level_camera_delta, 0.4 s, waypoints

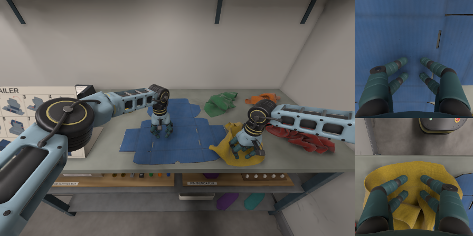R 270 484 337, 0 100 0, -100 0 -1, 24, tips 19 -20 131, 19 21 132, -19 20 131, -19 -20 131. L -75 491 458, 0 100 0, -100 0 -6, 24, tips 19 20 131, 19 -20 131, -19 -20 131, -19 20 131. Base. Camera 1329, 0 65 76, 100 0 0

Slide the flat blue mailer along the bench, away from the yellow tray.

R500510501500500500501t500500500i500500500m500500500r500500500 L500504500500500500501t500501500i500499500m500498500r500500500 B500500500
